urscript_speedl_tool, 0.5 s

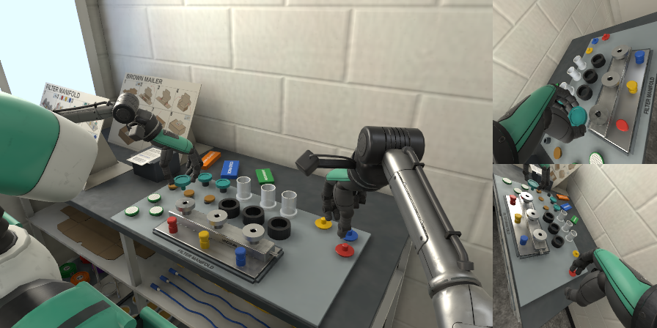R 155 378 507, 1 100 0, -9 0 100, 34, tips 15 22 124, 24 71 126, 6 72 125, -10 40 66, -22 39 60. L -175 431 776, 0 100 0, -96 0 -27, 38, tips 16 -20 125, 21 -73 126, 4 -73 126, -12 -67 122, -28 -69 109. Base. Camera 564, -1 45 89, 100 2 0

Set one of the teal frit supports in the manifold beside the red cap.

speedl(in_tool([0.000, 0.000, 0.000, 0.00, 0.00, 0.00]), a=5) # right
rq_move(165) # right
set_thumb([0.000, 0.000, 0.000]) # right
set_index([0.000, 0.000, 0.000]) # right
set_middle([0.000, 0.000, 0.000]) # right
set_ring([0.000, 0.000, 0.000]) # right
set_little([0.000, 0.000, 0.000]) # right
speedl(in_tool([0.054, 0.009, 0.011, 0.00, 0.00, 0.00]), a=5) # left
rq_move(191) # left
set_thumb([0.000, 0.000, 0.000]) # left
set_index([0.000, 0.000, 0.000]) # left
set_middle([0.000, 0.000, 0.000]) # left
set_ring([0.000, 0.000, 0.000]) # left
set_little([0.000, 0.000, 0.000]) # left
set_base([0.000, 0.000, 0.000])
